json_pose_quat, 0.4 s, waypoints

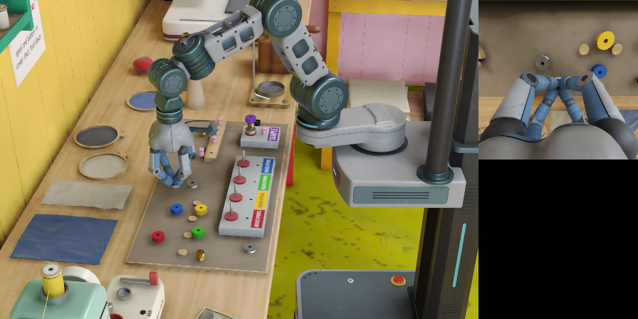R 571 229 52, 0 0 -100, 78 63 0, 8, tips 0 -14 156, 14 0 156, 0 13 156, -13 0 156. Base. Camera 365 1797 1096, 3 -84 -54, -100 -2 -1
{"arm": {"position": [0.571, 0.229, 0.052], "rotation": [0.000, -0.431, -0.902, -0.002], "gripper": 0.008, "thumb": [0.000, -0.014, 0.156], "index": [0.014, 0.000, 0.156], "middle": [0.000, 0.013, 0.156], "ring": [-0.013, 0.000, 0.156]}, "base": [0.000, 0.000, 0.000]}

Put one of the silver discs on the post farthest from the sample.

{"arm": {"position": [0.501, 0.295, 0.085], "rotation": [0.001, -0.431, -0.902, -0.001], "gripper": 0.000, "thumb": [0.000, -0.003, 0.150], "index": [-0.005, 0.000, 0.145], "middle": [0.000, -0.006, 0.145], "ring": [0.006, 0.000, 0.145]}}
